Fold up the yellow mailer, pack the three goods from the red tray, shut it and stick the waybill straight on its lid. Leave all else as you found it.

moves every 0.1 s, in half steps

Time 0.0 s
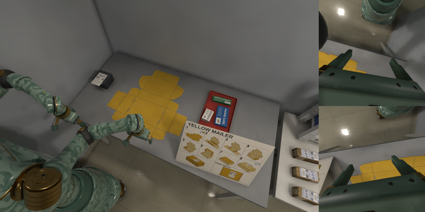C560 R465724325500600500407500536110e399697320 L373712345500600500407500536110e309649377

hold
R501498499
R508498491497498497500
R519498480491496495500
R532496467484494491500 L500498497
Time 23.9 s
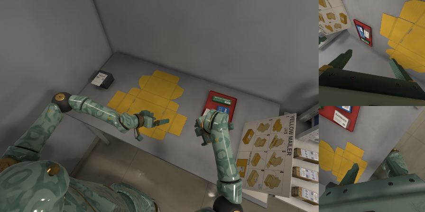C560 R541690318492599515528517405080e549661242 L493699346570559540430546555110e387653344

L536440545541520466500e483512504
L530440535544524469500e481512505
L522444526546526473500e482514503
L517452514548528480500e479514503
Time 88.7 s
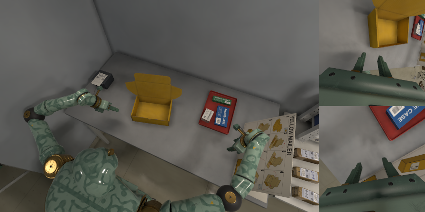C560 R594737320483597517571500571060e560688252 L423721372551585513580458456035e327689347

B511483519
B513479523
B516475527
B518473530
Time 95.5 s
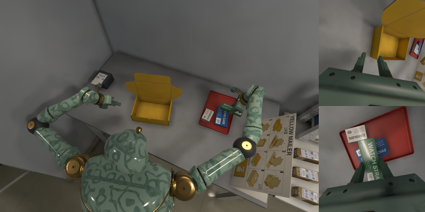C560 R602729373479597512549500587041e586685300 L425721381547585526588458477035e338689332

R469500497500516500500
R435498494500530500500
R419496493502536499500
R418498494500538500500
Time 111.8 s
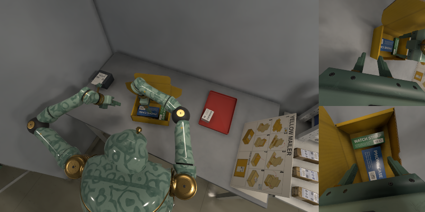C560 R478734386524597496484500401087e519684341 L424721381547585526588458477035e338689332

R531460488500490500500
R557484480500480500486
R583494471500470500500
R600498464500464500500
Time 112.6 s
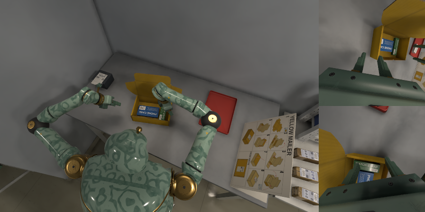C560 R508729376523597505522500403073e557680330 L425721381547585525588458477035e338689332

R604500471500462500500
R604502481499462498500
R604504491497462500500
R604508502498464501500
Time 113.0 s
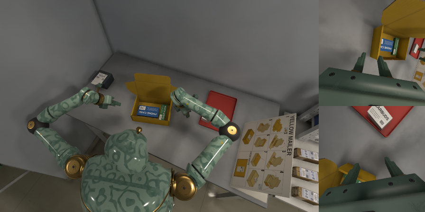C560 R532729371520597512552500415073e575681315 L425721381547585526588458477035e338689332

R606508511500464500500
R606508516500462500500
R606508516500462500500
R605512517502462499500
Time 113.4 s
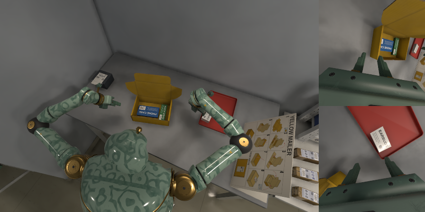C560 R555731374515597517573500432073e584684303 L425721381547585526588458477035e338689332

R602516516502464499500
R581522511499472498500
R548530506499482498500
R518526502
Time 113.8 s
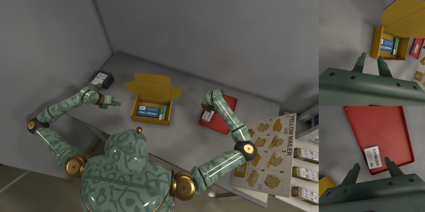C560 R572736377512597520586500448073e588688297 L425721381547585526588458477035e338689332

R504512502502498499500
R500502500
hold
hold
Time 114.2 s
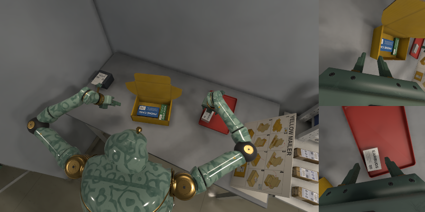C560 R572738377512597520586500449073e589689297 L425721381547585526588458477035e338689332

R496526498
R496554498
R499562498
R500550497
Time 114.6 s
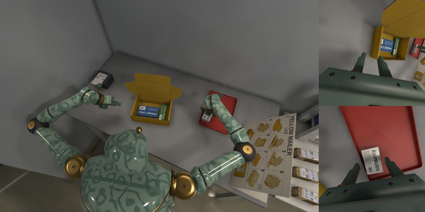C560 R572747377512597520586500449073e589693297 L425721381546585526588458477035e338689332

R499538498
R499528498
R500516500
hold
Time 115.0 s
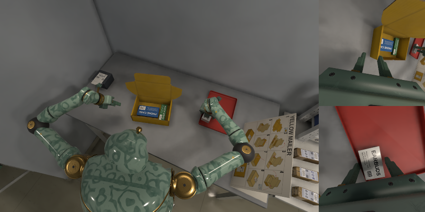C560 R572754377512597520586500449073e589696297 L425721381547585526588458477035e338689332

hold
R499498498502500499479
hold
hold
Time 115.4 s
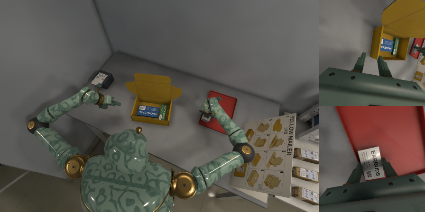C560 R572754377513597521586500449055e589696297 L425721381547585526588458477035e338689332

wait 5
R502498499
hold
hold
hold
R499476498
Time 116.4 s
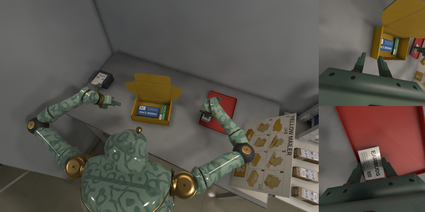C560 R572754377513597521586500449054e589696297 L425721381547585526588458477035e338689332

R499450498
R499420498
R499406498
R489412498498498501500
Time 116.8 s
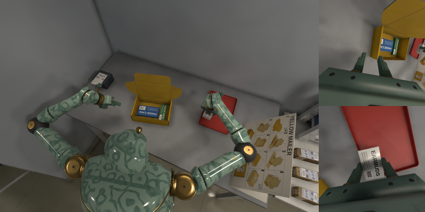C560 R572739377513597521586500449054e589690297 L425721381547585526588458477035e338689332

R475432496498494501500
R455458492500490500500e493476505
R436476489500486500500e491478509
R414488485500480500500
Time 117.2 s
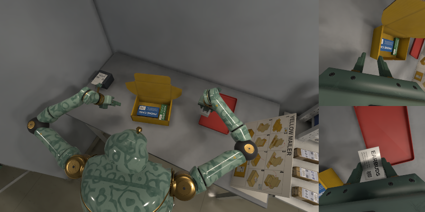C560 R565730375511597521589500454054e587685298 L425721381546585525588458477035e338689332

R397494482501476502500
R391500481501474502500
R390500482500474500500
R390498482500474500500
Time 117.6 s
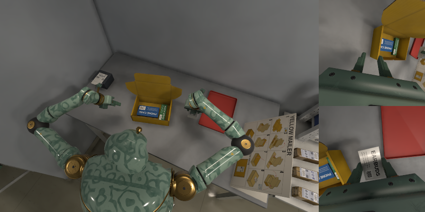C560 R541729371507597524596500472054e584683304 L425721381546585526588459477035e338689332

R397498482498476501500
R435498487500486503500
R477498494
hold
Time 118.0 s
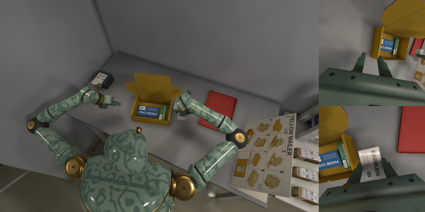C560 R527728369504597524598500483054e580682309 L424721381547585526588458477035e338689332

R502500499500500500500
R491498501
R458498513
R421498526
